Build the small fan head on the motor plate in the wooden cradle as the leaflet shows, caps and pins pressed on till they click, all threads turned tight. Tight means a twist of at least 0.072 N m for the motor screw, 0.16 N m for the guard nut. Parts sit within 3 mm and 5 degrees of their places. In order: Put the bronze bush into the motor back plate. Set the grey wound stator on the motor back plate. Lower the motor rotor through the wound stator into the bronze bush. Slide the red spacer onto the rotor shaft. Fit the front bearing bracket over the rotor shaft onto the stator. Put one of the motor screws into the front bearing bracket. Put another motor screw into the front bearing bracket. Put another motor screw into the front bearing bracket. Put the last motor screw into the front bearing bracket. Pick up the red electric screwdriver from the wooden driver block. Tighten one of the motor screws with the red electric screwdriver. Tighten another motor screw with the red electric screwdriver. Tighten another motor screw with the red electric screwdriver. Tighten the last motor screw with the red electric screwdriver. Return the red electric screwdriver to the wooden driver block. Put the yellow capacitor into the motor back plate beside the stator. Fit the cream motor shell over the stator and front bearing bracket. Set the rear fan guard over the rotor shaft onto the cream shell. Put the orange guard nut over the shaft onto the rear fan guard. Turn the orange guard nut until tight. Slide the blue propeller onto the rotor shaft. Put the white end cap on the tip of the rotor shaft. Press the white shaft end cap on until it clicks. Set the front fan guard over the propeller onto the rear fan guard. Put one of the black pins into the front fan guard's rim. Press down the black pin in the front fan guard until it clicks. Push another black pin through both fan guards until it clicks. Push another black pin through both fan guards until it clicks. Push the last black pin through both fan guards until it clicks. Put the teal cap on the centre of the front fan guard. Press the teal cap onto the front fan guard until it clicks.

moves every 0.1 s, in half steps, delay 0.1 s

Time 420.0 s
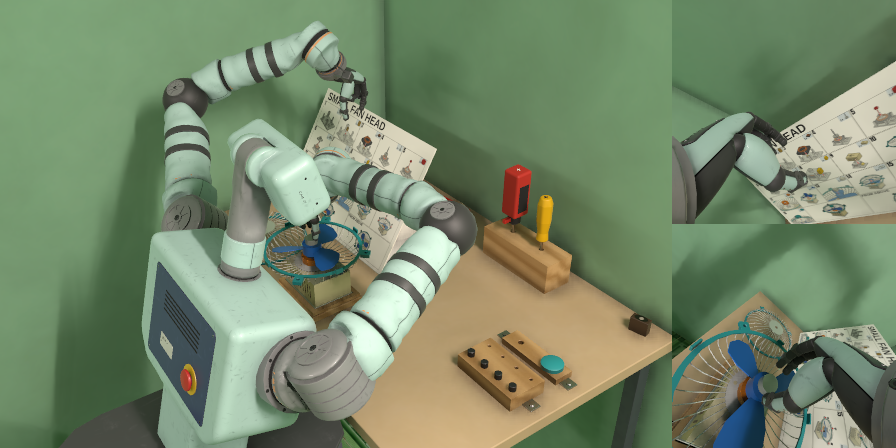C533 R480715576500600499462501592036t513515605i520563605m505564605e539669500 L505676633500600500439500421028t513489604i512432605m505463562e419656608

Rt500503500i500498501m500497500
Rt500509500i500493501m500491500
Rt500512500i500488500m500488500
Rt500512500i500487500m500488500
Rt500504499i500496499m500498499
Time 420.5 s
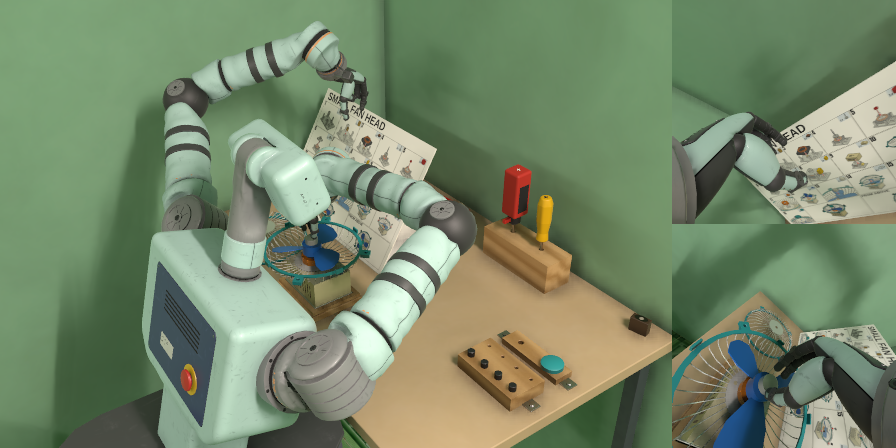C533 R480715576500600499462501592015t513525605i520553606m505553606e539669500 L505676633500600500439500421028t513489604i512432605m505463562e419656608

Rt501513496i499493498m500493497
Rt500503500i500498500m500498500
Rt500509498i499494499m500495499
Rt501515494i498491497m499492497
Rt500499500i500499500m500499500
